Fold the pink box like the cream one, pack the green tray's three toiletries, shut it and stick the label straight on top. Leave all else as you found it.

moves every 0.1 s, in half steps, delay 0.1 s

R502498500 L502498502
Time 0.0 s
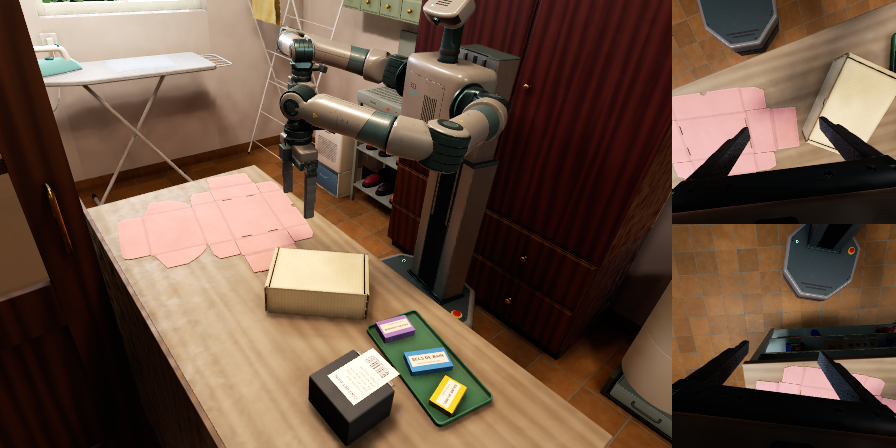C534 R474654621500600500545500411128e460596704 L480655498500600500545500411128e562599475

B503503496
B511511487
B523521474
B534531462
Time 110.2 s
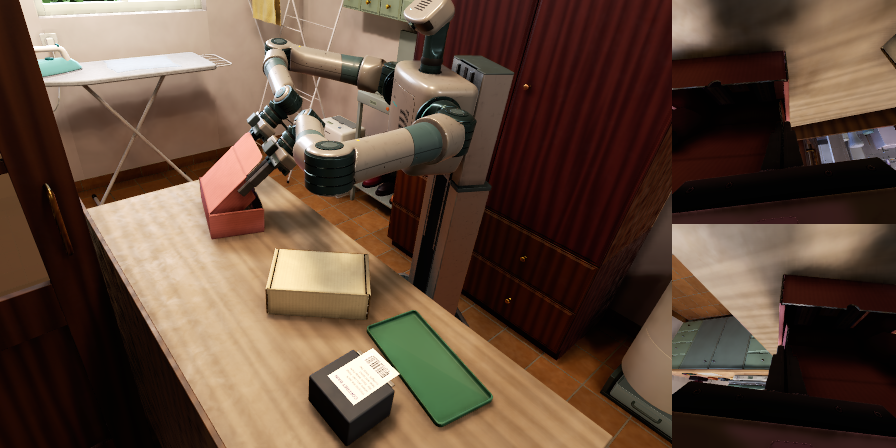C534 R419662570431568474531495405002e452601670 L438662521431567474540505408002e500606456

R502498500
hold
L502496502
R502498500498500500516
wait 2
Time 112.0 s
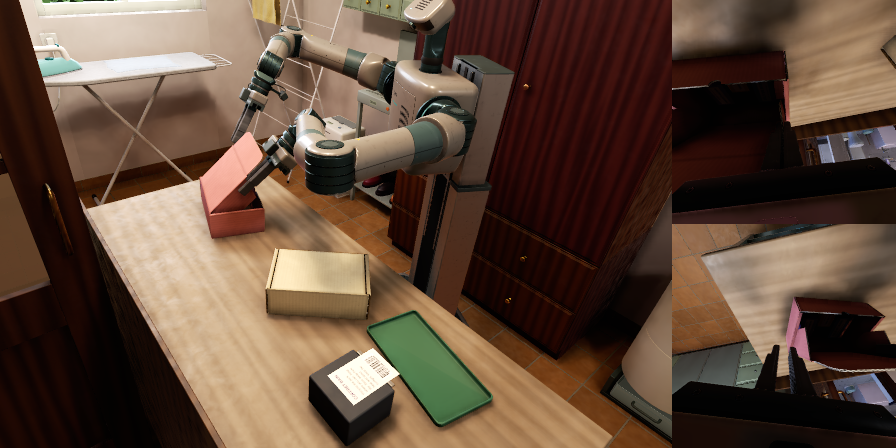C534 R420652586461585466536480409018e461594693 L438661521431567474540505408002e500606456

R431468402494486446540
R474482381492482438540 L502498498
R512512374492482436540e449532339
R530542381492482440540e459554351
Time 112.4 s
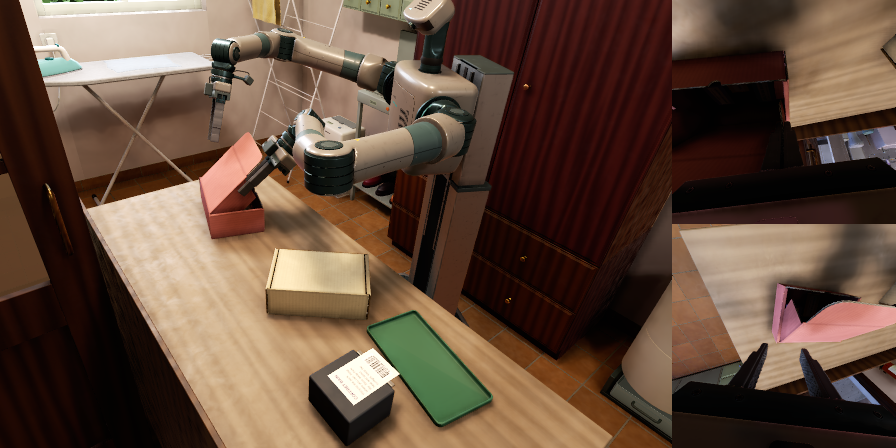C534 R408647572491592462535467412075e455593676 L438662521431568474540505408002e500606456

R531576411495488456532e470564385
R524596441e482570431 Le500496502
R515598470498498490500e491558466
R511582482e496548484
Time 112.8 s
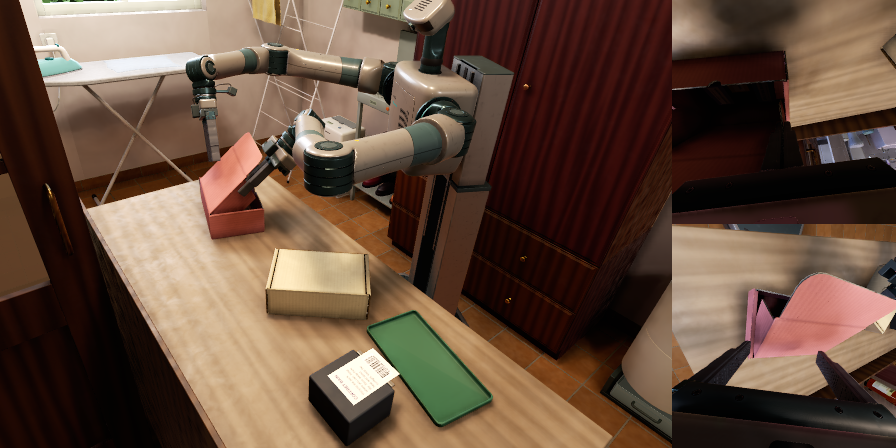C534 R413659558516590460532457416122e449602657 L438662521431568474540505408002e500606456

R508566486
R508558486
R506542490
R506528496
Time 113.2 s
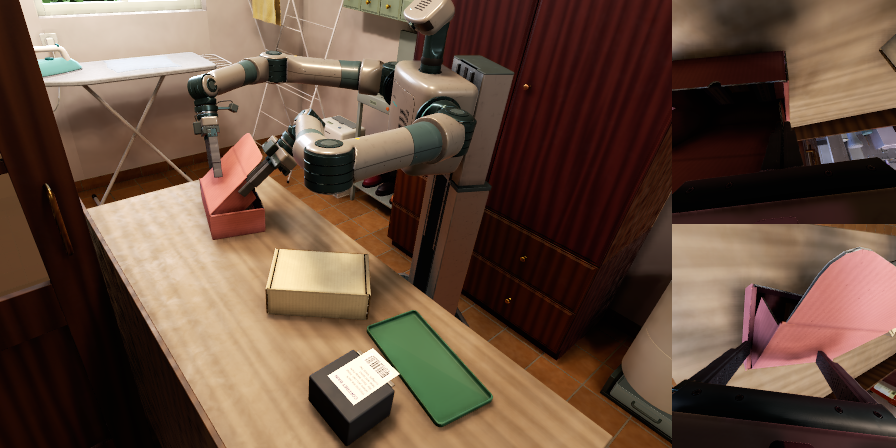C534 R413669555516590459532456416121e449608655 L439662521432568473540504409002e500605456

hold
hold
L498494502500502504516
hold
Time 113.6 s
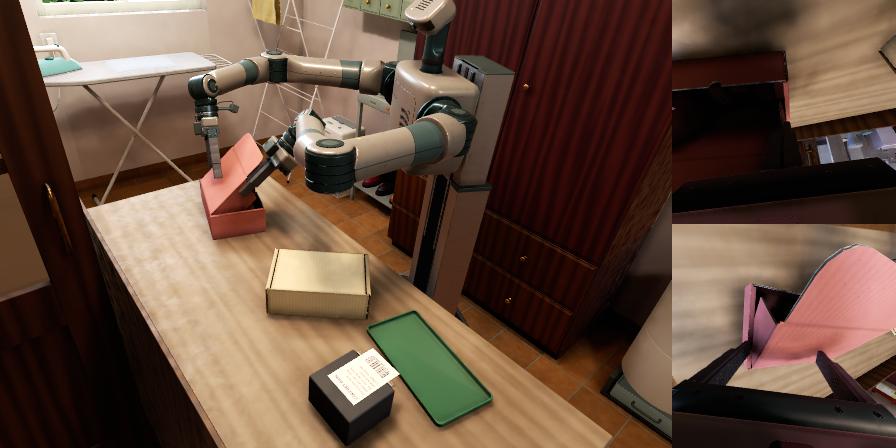C534 R413669555515590460531457415121e449608654 L439662521432568473540504409002e500606456

hold
hold
R504524500496498498500 L502500502500500500500
L524498509504500490500
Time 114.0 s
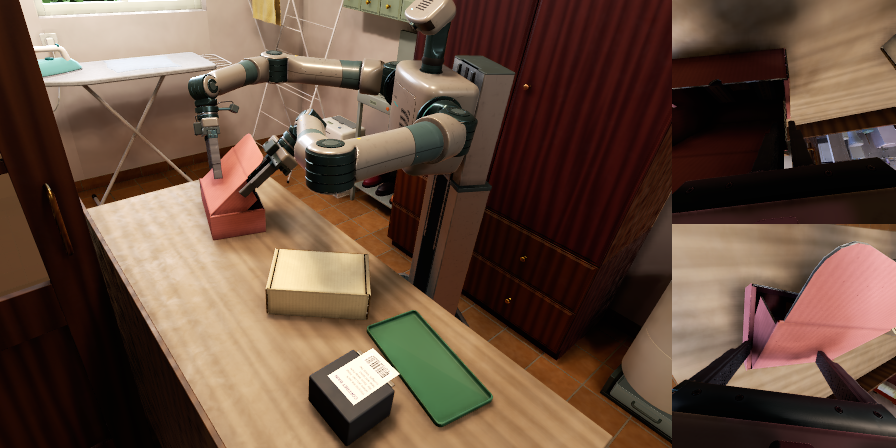C534 R414669555515591460532458415121e449608654 L439661521430567474540505408018e500606456

L553492520507502478500
R506526500 L591484537511504464500e500466504
R506526500498498500500 L622478550515506452500e498456510
R506532498508498504500 L638468566516506443500e491446520
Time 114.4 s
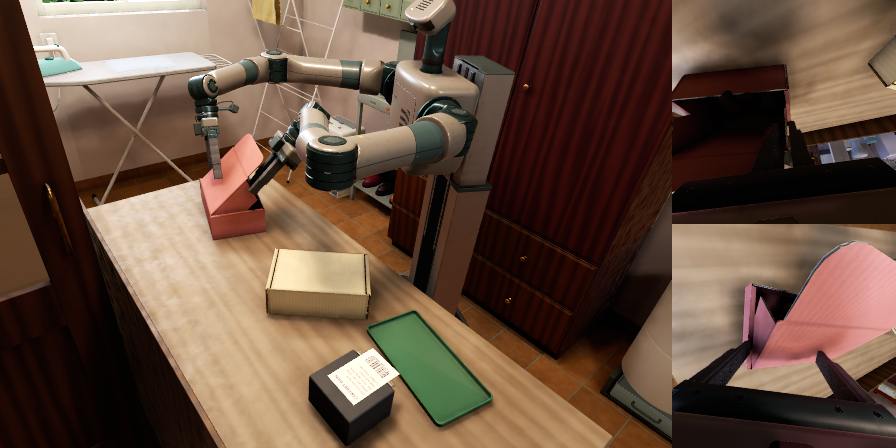C534 R414669555515591461532458415121e448608653 L447660524438575477539504408018e500604456

R508540496520498507500 L638462578516506441504e483444531
R508546494530498511500 L591454597512506450500e460452561
R508550494536498513500 L530454617509504464507e441456592
R506550494536498513500 L468466631505502478500
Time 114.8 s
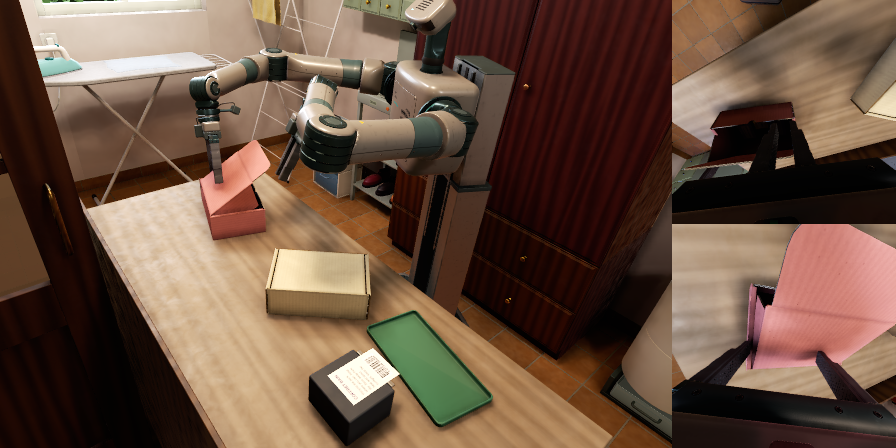C534 R414671554510596472534471411121e448605648 L466654537462591486537501407029e498595460

R506548496534500511500 L430490632504502490508
R504544498526500509500 L433540604502500496500
R504538500516500506500 L450594568502500500507
R504534500 L475628533
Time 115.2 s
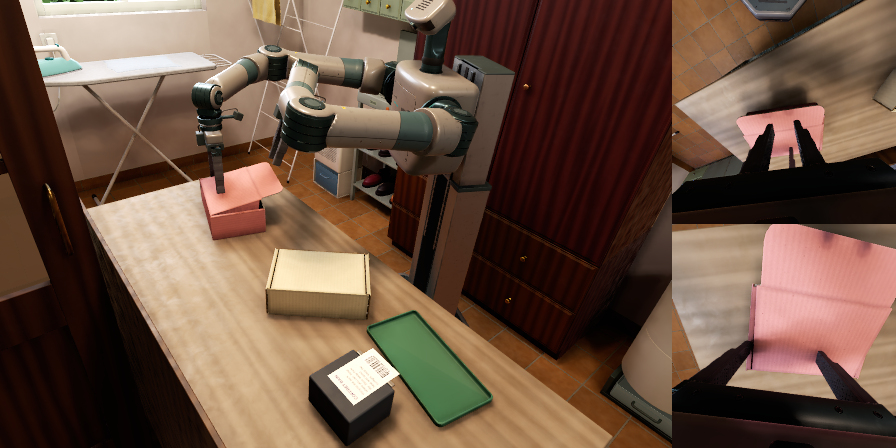C534 R414675553503600493536492407121e449600636 L457654556469594487536500407044e487593479

R504530500500502500500 L490636512
L498622504502500496500e494580500
R502526500 L500608502504502492500e500570492
L500598500506502486500
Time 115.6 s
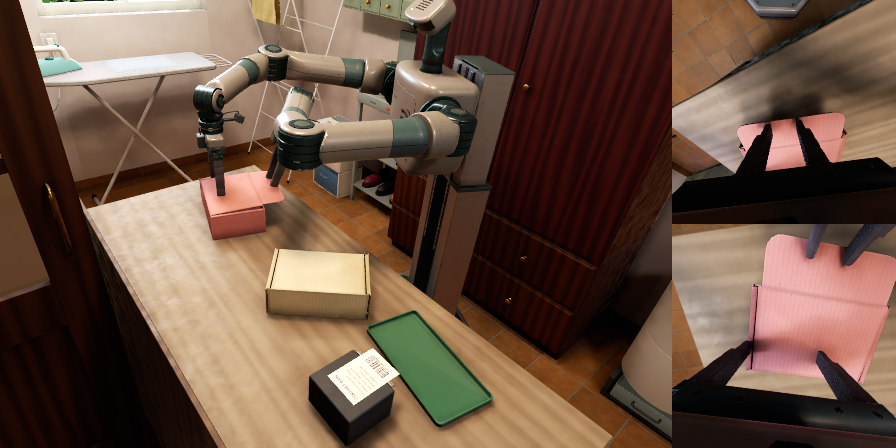C534 R414675553501600497536497407121e449599632 L455674558469594488536500407044e483606483

R502524500 L500596500508500484500
L504588502506500484500
L504582502506500488500
R502520500484502492500 L498556500502500498500
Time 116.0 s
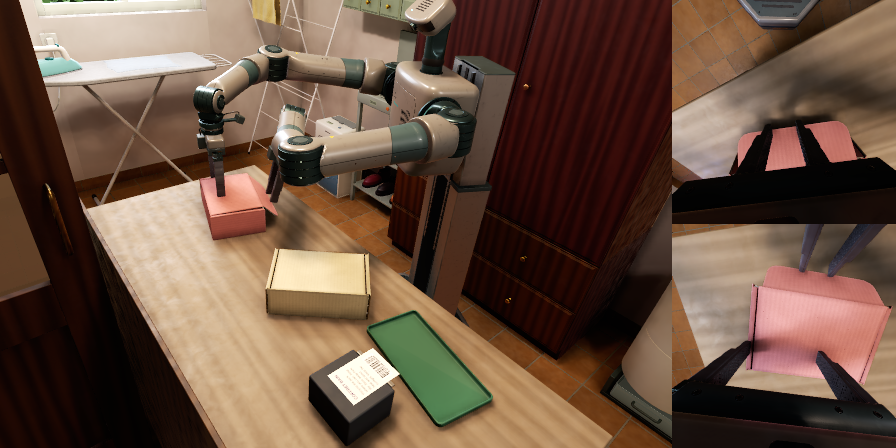C534 R414676553500600498536498407121e449600631 L455688558476597491536500407044e484615482

R502514500476502489500 L490530496496500512500
R502508502468500487500 L482486493491500526500
R502504504460500485500e490538576 L480450493487500536500
R502502504455500483500 L476422493487500534500
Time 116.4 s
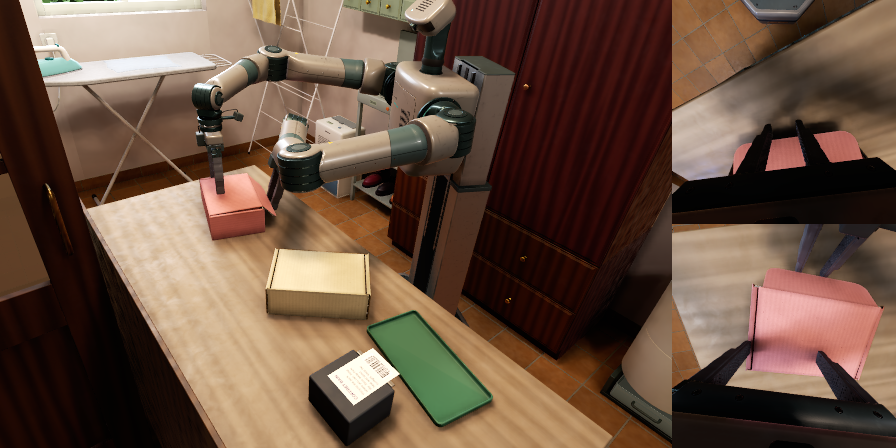C534 R414674553504599490536490407121e449601635 L454692558470595489536500407044e484620482

R502500504453500481500 L472406491491500524500
R502502506453500481500 L464406487496500508500
R502502506457500483500 L453412483504500494500e509440482
R502508504466500485500 L447434482509500480500e513456474
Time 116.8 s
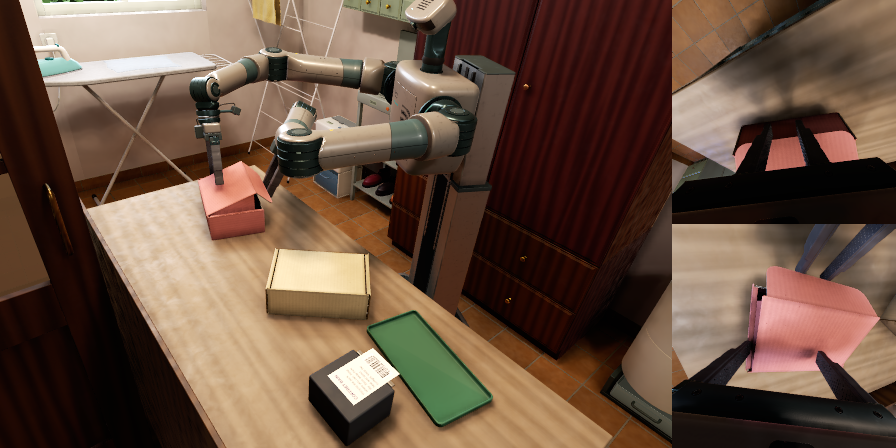C534 R414671554511595470534468412121e448604647 L450679556459590484536500407044e483612483

L443460480513500470500e513474474
R504520500488500492500 L445484480515500464500
R504524498496502496500 L451498481515500464500
R508536496512500504500 L470502489
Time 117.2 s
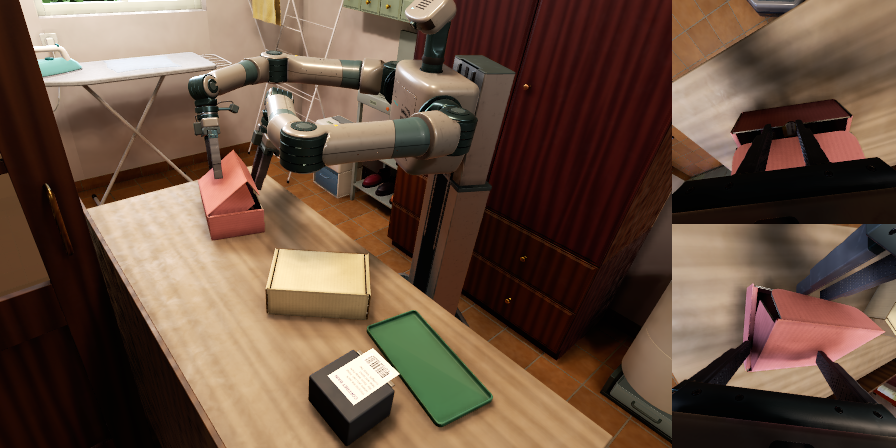C534 R413669555515591460533458415121e448608653 L442673553475596490536500407044e485606480

R508546494532500511500 L490498498504500496500
R510554492542498515500 L512494506496500514500
R510554494544498515500 L524492509491500528500
R508552498542498515500 L538494513491500526500
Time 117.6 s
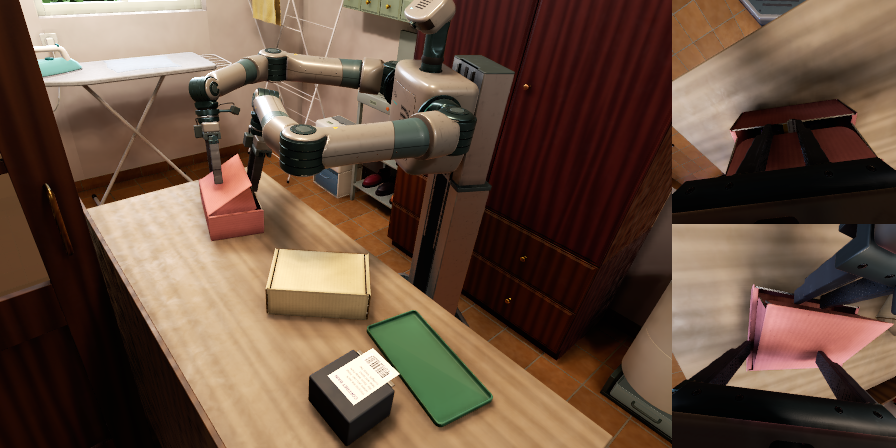C534 R414671554510596474534472410120e448605647 L441674553479597492536500407044e485608479

R506546500536500513500e506484426 L551500518493500520500
R504540502532500511500 L555494522e494488514
R504536504530502511500 L555486522e494486514
R504530504524502509500 L540484515
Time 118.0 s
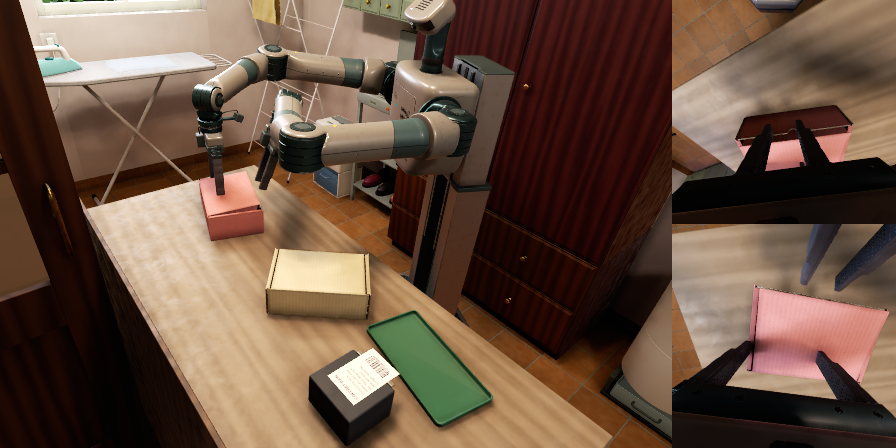C534 R414675553501600497536497407121e449599633 L448673556468594488536501407044e484607480

R504524504518502507500 L524488509
R502524506514502504500
hold
hold
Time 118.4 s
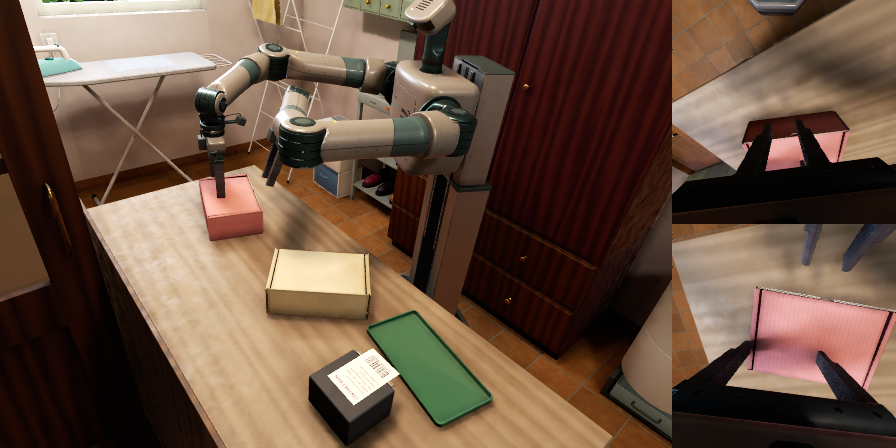C534 R414676553497600503536504407121e450597628 L452672558468594488536500407044e484605482

hold
hold
hold
L500500498
L498502496
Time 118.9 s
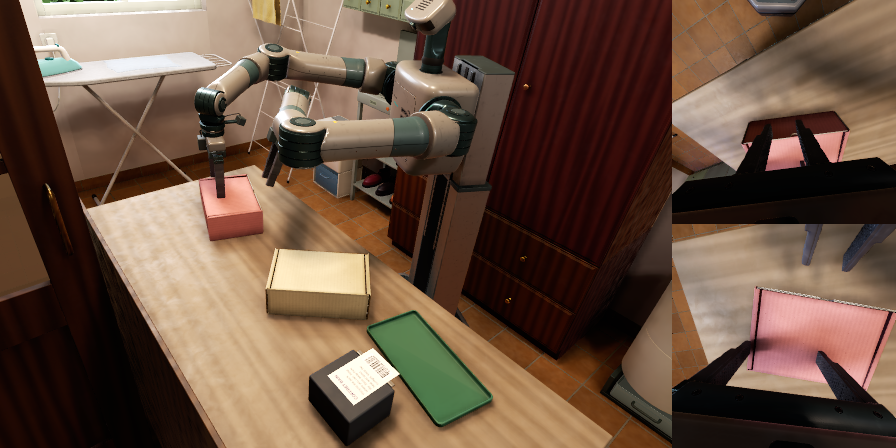C534 R414676553498600503536503407121e450598628 L452672557468594488536500407044e484605482

hold
hold
hold
hold
R502494506 L500476498
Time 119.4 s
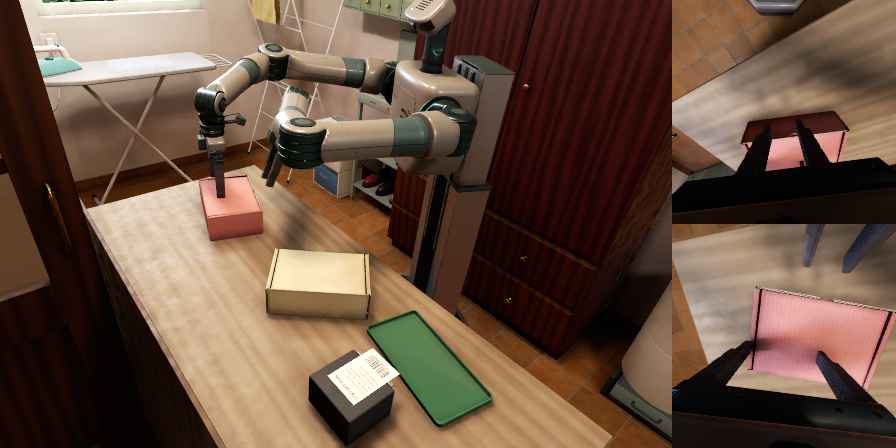C534 R414676553498600503536503407121e450598628 L452672557468594488536500407044e484605481

R502462506 L502452496
R502432506 L507444480
R502410504 L515454468
R506426504 L517470471
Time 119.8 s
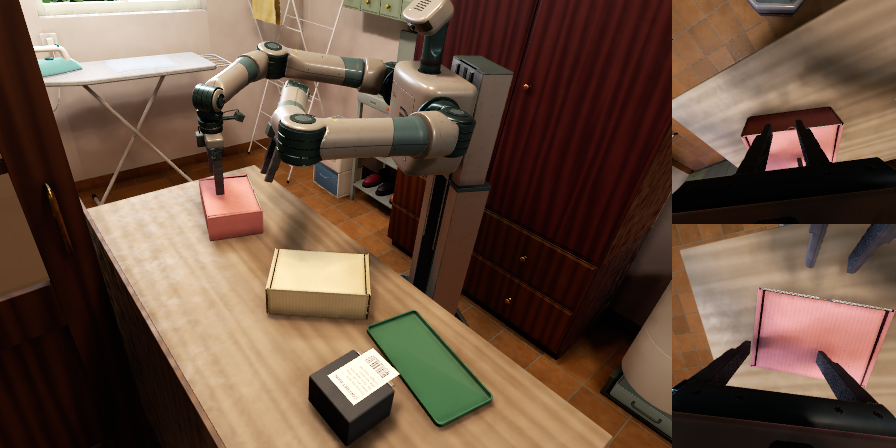C534 R414671553498600507536507407122e451595627 L452666555468594488536500407044e484602480

L511486482
hold
hold
hold
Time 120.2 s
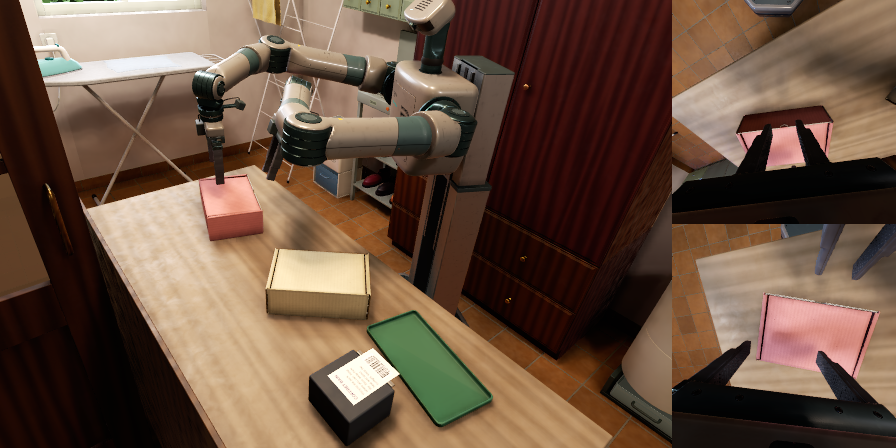C534 R414663553497600508535508407122e452591626 L454663552468594488536500407044e487600477

R502498502
hold
L504498502
R502498500 L506498504
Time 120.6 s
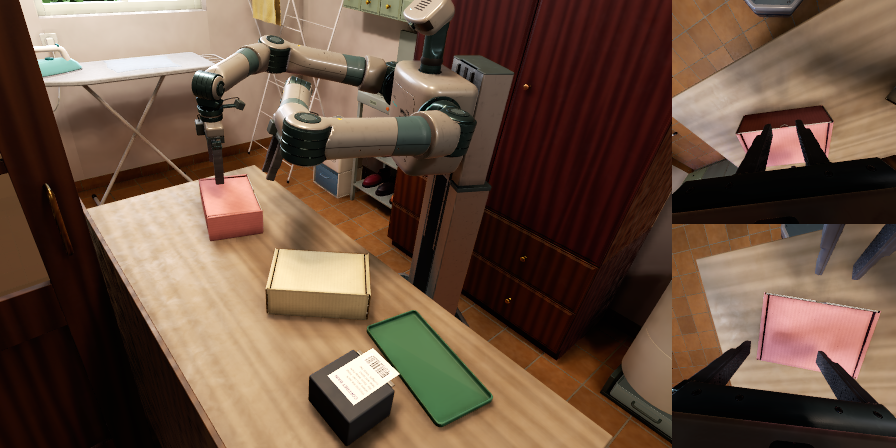C534 R414663554497600508535509407122e452591626 L453663552468594488536500407044e487600477

hold
hold
hold
hold
B498500504
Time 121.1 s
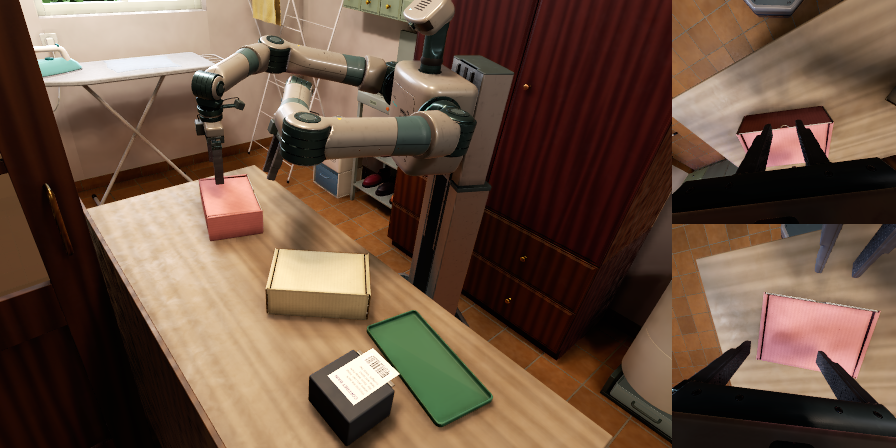C534 R414663553497600508535509407122e452591626 L454663552468594488536500407044e487600477

B492500516
B484499533
B475498551
B469498562
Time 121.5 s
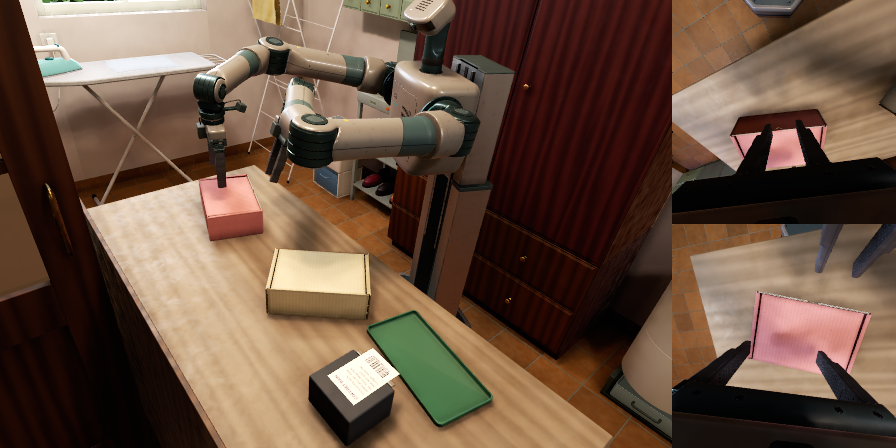C534 R418664547497600508539508408122e453591621 L458664548469594487540500408044e494599474

B466498567
B468498565
B473498557
B480499542
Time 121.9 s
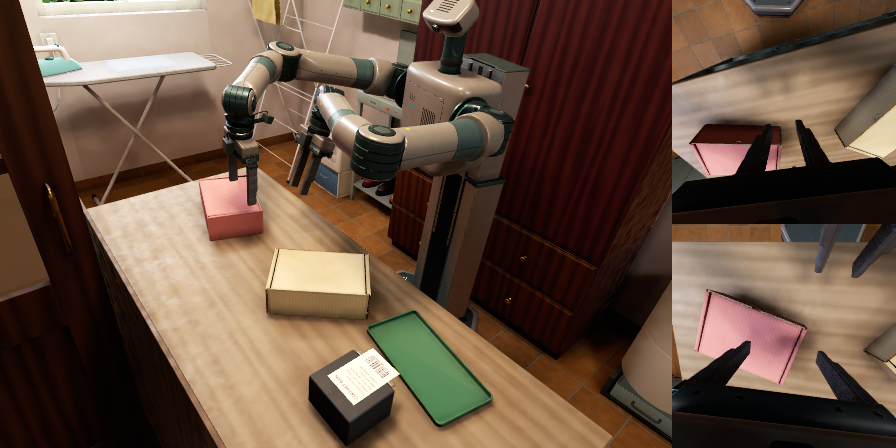C534 R442663521495600507555509417122e462590600 L481663529471594481555501417044e529599463

B489499523
hold
hold
hold
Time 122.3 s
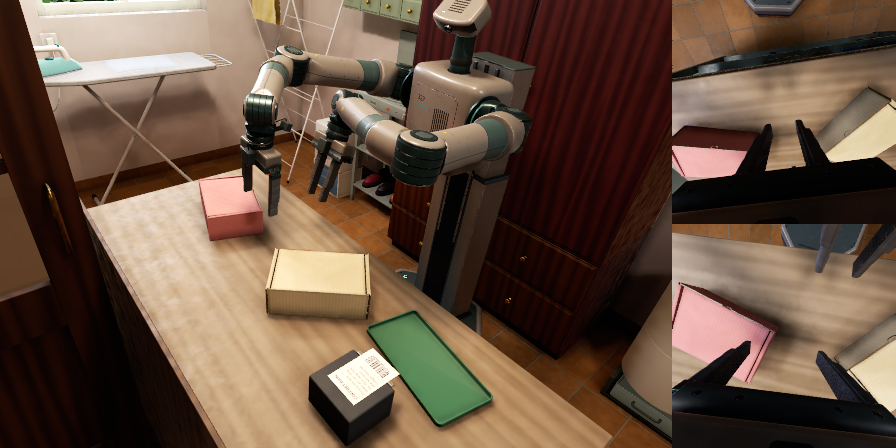C534 R453663512495600507562509422122e467591591 L491663523473594479562501422044e545600460

hold
R508494502
hold
hold
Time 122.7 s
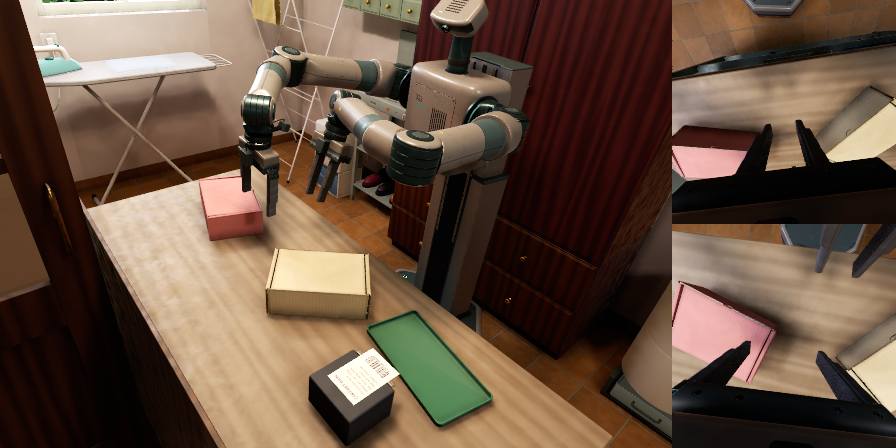C534 R452663512495600507562509422122e466591592 L491663523473594479562500422044e544600460

hold
R488500514500504500500 L511484482
R477500531498506500500 L525470455498502500500
R456500553498510498500 L541460413492508498500
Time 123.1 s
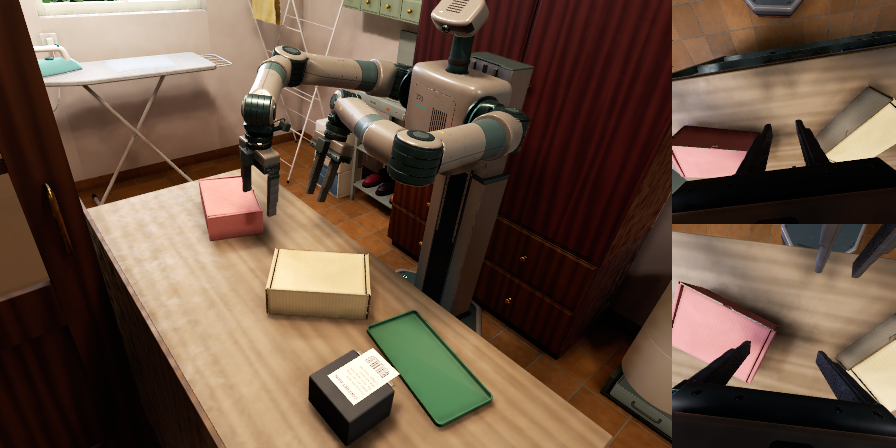C534 R452663512495600507561509422122e467591592 L491663522473594479562500421044e545599460

R442502568496512498500 L552462378484518496500
R430504578496514498500 L558478354476528495500
R425506582496516498480e470508573 L559494342470536493497e628494418
R423506584496516498500 L559508336466540493500e634502422
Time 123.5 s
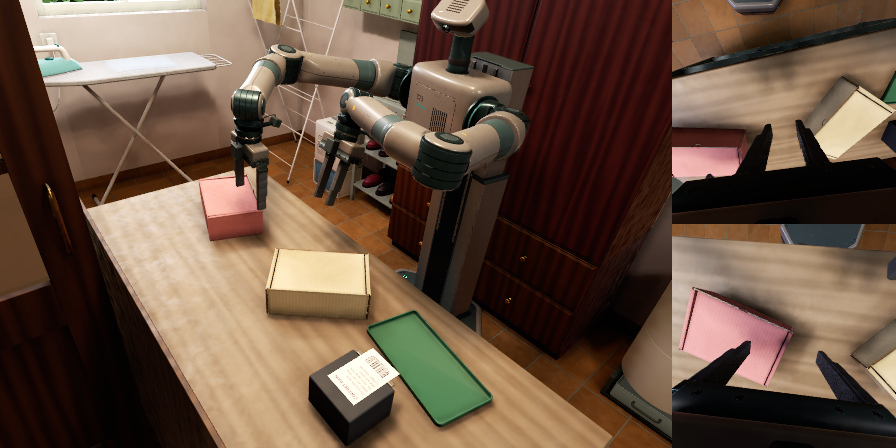C534 R444664521496600506557507418122e462592601 L498658506472593475556494417044e558596449

R423506586496516498460 L559512334462544491500e638504430
R425504586496516498460 L559514334458548491500e644512436
R425506586496518498460 L559512336456550491500e650518443
R423504586496518498460 L559512336454552491500e659522451
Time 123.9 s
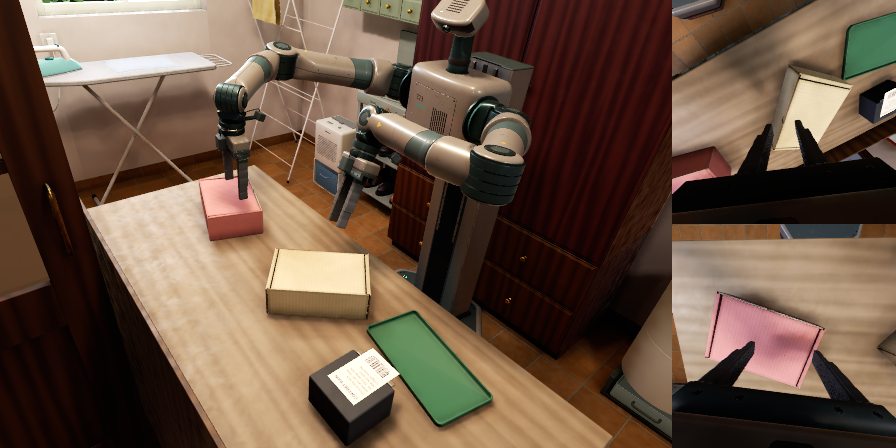C534 R431665534498600503549504413091e458592614 L507660480469588465534476409041e580597437

R423506586496518498460 L559512336454554489500e665528461
R423504586496516498473 L559512334452554489500e673532471
R426506582498514498460 L559512336452554489500e683534480
R436504572498512500475 L559514336452554491500e686538494
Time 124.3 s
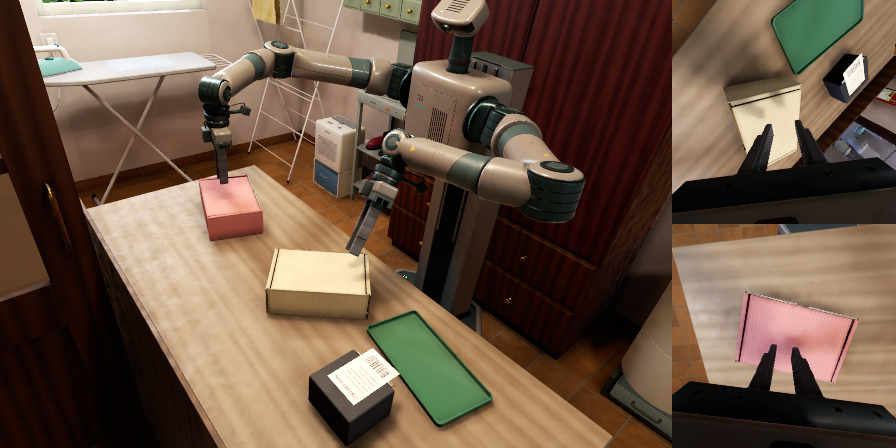C534 R419666547499600501541501409025e455594624 L516662453461580454506452412041e607600430

R452502556498512500500 L559512336454554491500e684538508
R469500535 L559514334456552491500
L557516336456550491500
L553526336458548493500
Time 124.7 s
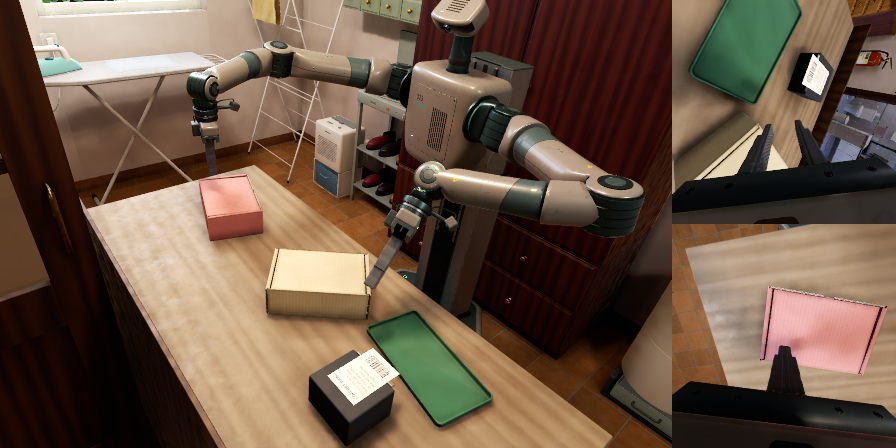C534 R410667557500600500535500406000e454596630 L525664427451570448479433429041e637606431

L547536342462544493497
L534544369466540493500
L521542403470536495500
L510530444478526497500
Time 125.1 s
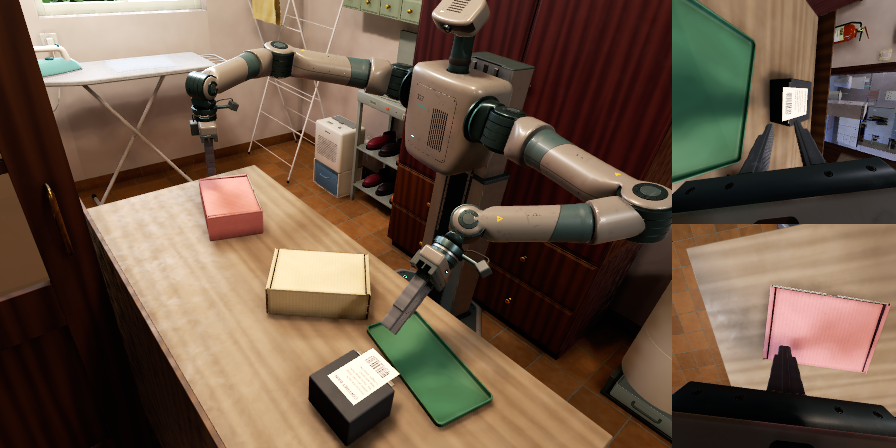C534 R409667557500600500534500406000e454596630 L533670402440561448461422452038e657611436

hold
R502498504 L502504494
hold
hold
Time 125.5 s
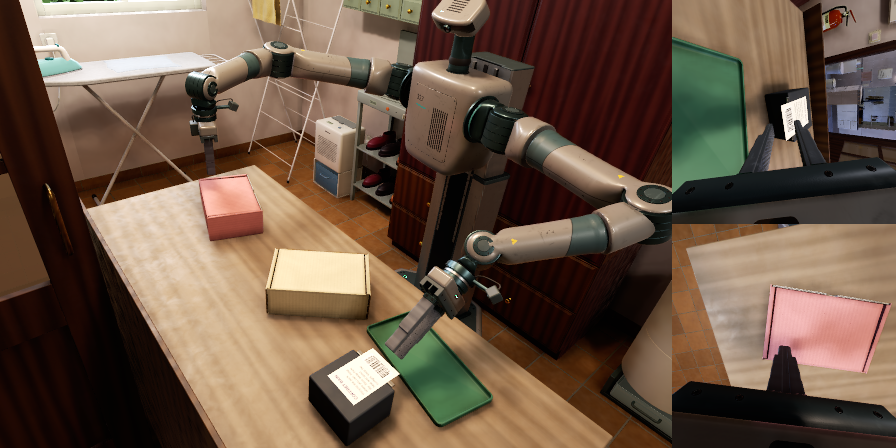C534 R409667557500600500534500406000e454596630 L534674394436558450455418464038e660613437

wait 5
L498496504
hold
hold
L498496502
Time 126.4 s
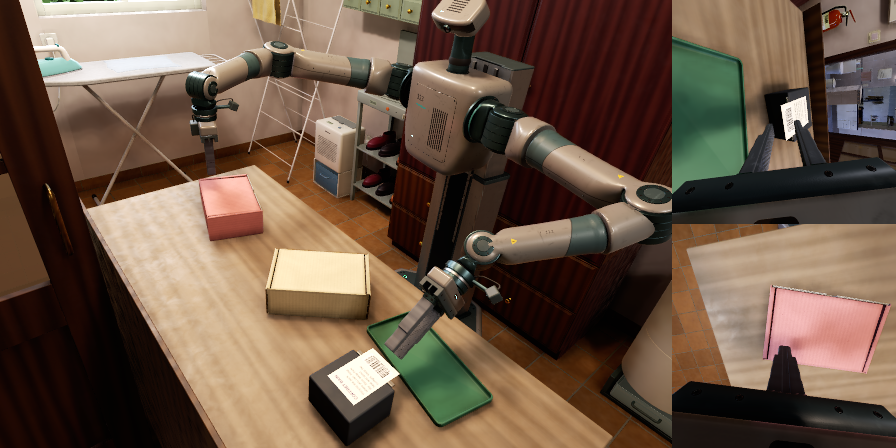C534 R409667557500600500534500406000e454596630 L534674395436557450455418464038e660613437

hold
L500496502
hold
L490498494
L471504479
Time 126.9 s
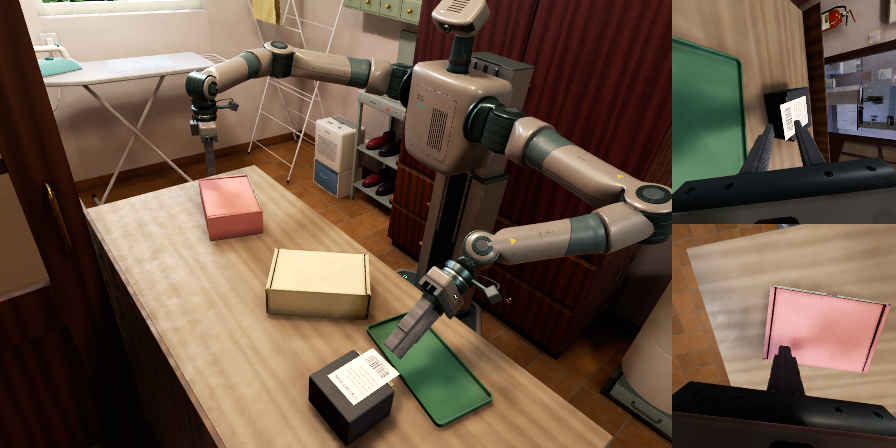C534 R409667557500600500534500406000e454596630 L534674395436558450455418464038e659613437

L457506469500502500500
L457506469
L469500479498502500462
L484492490498500500500
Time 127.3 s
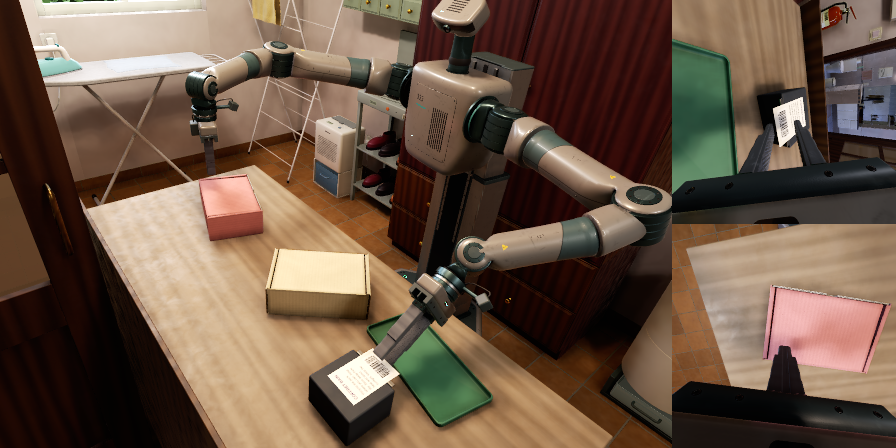C534 R409667557500600500534500406000e454596630 L528675390435558450454418465038e654612435

L494488498
hold
hold
hold
hold
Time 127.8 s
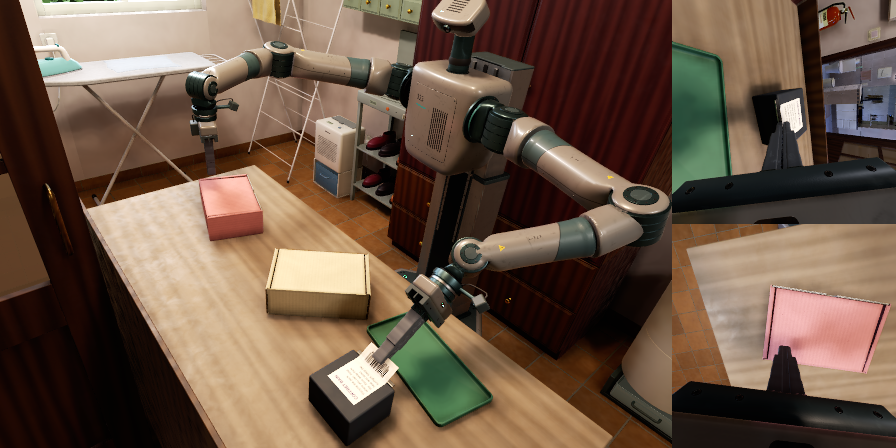C534 R409667557500600500534500406000e454596630 L526674389435557450455418465000e652612434

L502496502500500500500
hold
hold
hold
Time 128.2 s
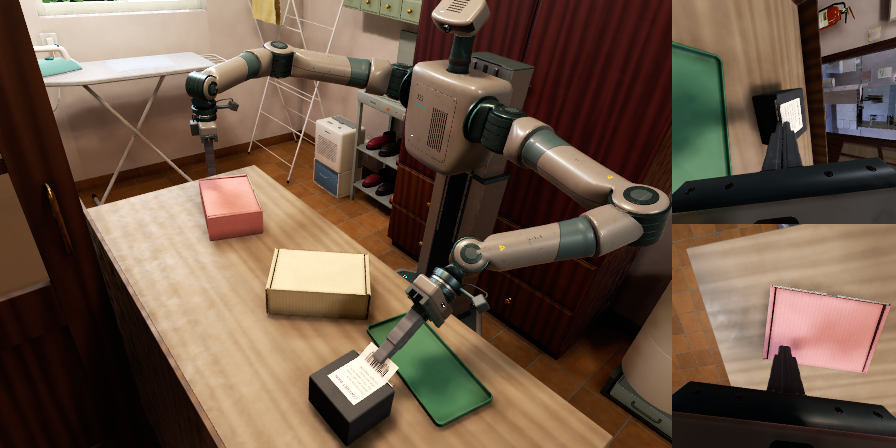C534 R409667557500600500534500406000e454596630 L526674389435557450455418465000e652612434

hold
hold
L504496502
hold
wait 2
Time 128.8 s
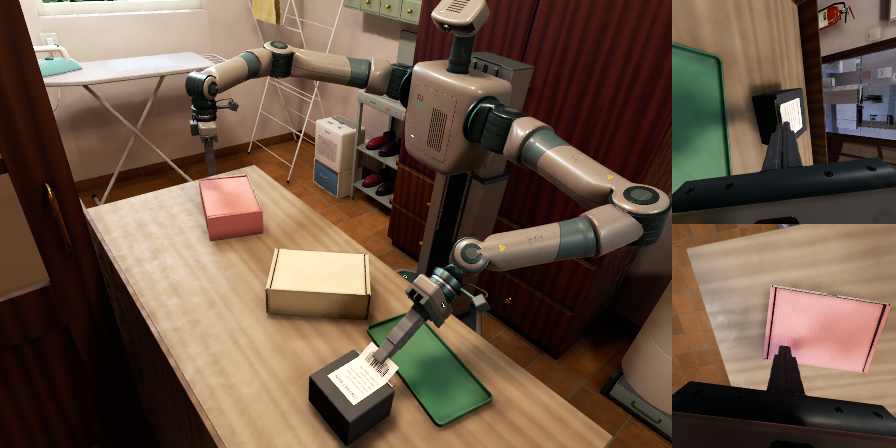C534 R409667557500600500534500406000e454596630 L526674389435557450455418465000e652612434

L504476504
L506452506
L504408516
Re500504490 L495378532e506474502
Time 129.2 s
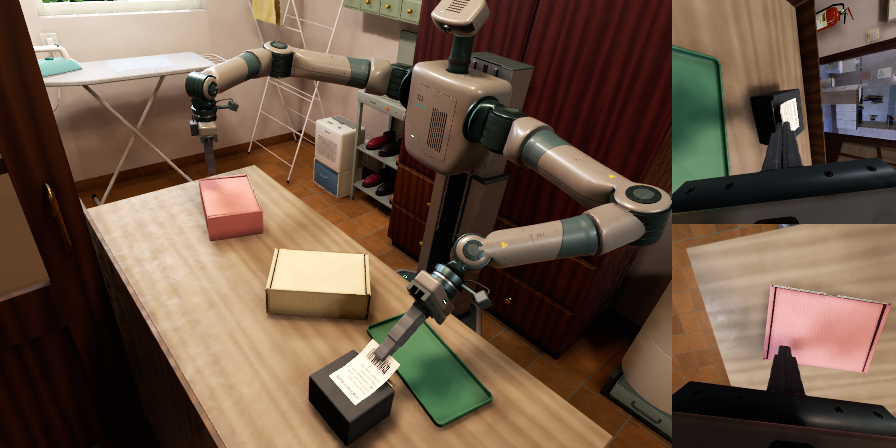C534 R409667557500600500534500406000e454596630 L527671389435557450455418465000e653612434

L470384567
L443414600
L422454626
L410478639
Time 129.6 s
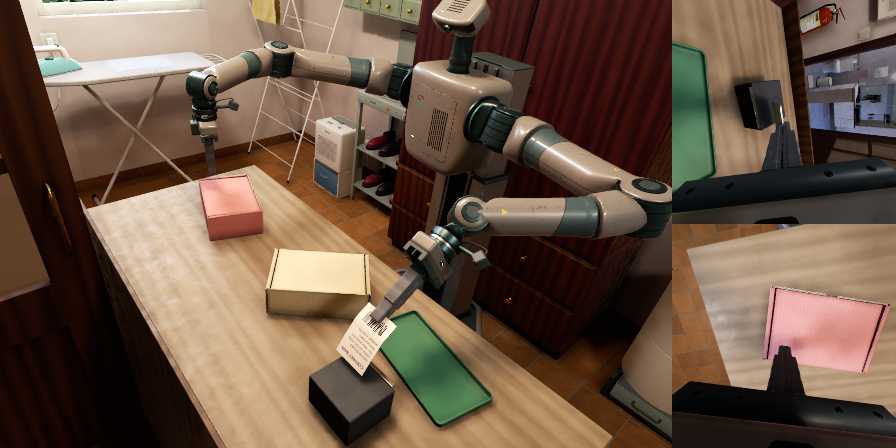C534 R409667558500600500534500406000e454596630 L522654399435557450455418465000e652608434

L406490645500502500500e377474476
L406494647500504500500e367472480
L406494647500508500500e358472488
L406496647500510500500e354478495
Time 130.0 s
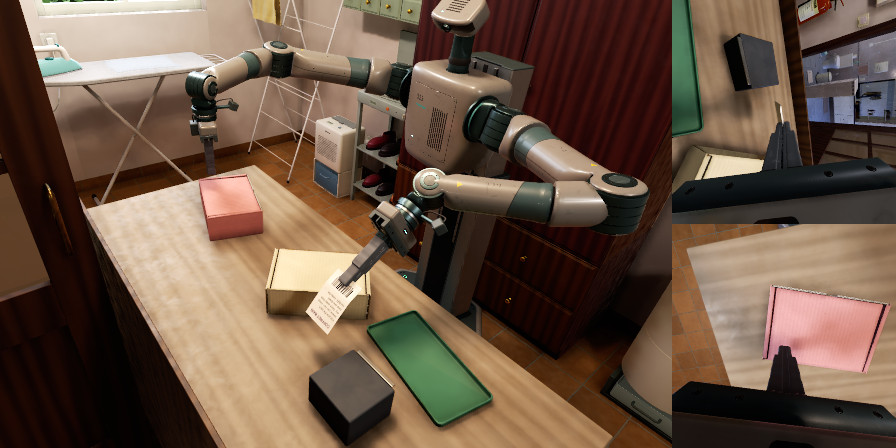C534 R409667557500600500534500406000e454596630 L507653421435558451454418465000e635604430

L404496647500510500500e350478501
L404496647500512500500e344478511
L406496647500512500500
L406496645500512500500
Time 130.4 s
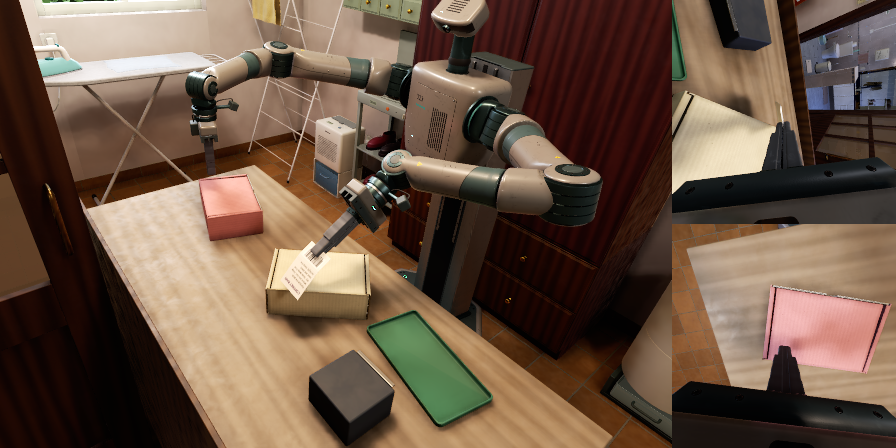C534 R409667557500600500534500406000e454596630 L492652444432558454452418468000e612600430

L406496645500512500500e341488539
L406498645500512500500e341490549
L406496645500514500500e348492557
L406498647500514502500e354492565
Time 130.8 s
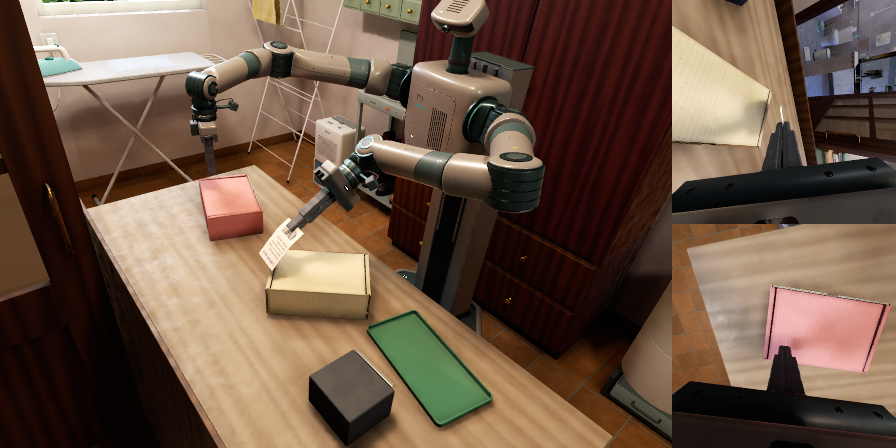C534 R409667558500600500534500406000e454596630 L476652466430558459450418471000e587598435

L406496645500514502500
L408496645500514502500
L406496645500514500500
L408496645500514500500e377502592
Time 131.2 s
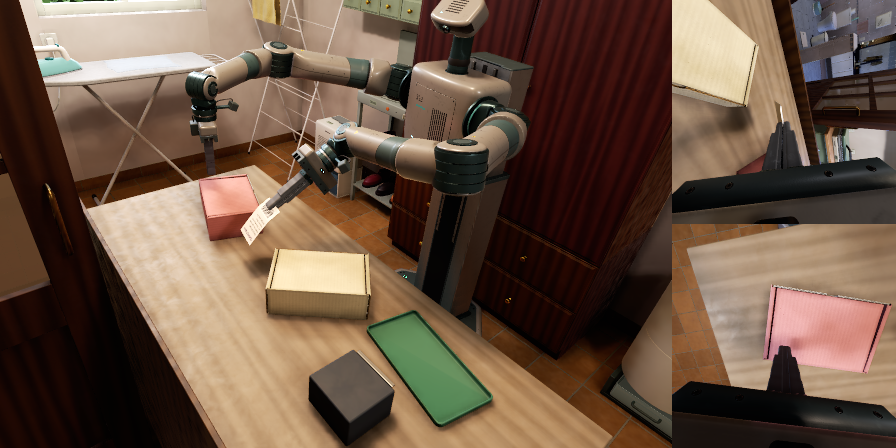C534 R409667558500600500534500406000e454596630 L461652489426557464448418475000e564597446

L408498645500512500500e381502600
L408496645500512500500e387500608
L408496645500510502500e393504613
L408496645500510502500
